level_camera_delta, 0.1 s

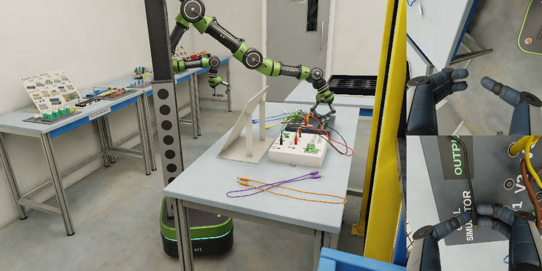R 599 585 1651, -10 99 -2, -92 -8 39, 8, tips 0 -13 130, 12 13 131, -12 12 131. L 109 539 2113, 54 84 1, -84 54 -3, 20, tips 0 19 130, 12 -18 131, -12 -18 131. Base. Camera 1505, -3 36 93, 100 7 0

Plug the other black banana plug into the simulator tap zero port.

R500500500500500500497t500502498i500498498m500499499 L500500500500500500499t500501500i500500500m500500500 B500500500
